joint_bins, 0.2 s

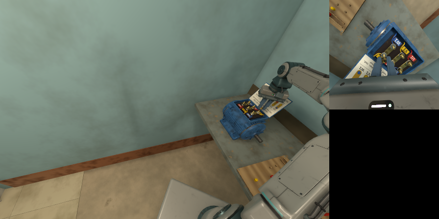R joints 38 51 51 68 -39 78 -166, 671 -131 237, 0 0 -100, 7 100 0, 12. Torso joints 544. Base. Camera -3 181 748, 64 26 -73, 38 -92 0

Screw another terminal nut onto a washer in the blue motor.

128 129 128 129 128 126 128 1 128 128 128 128
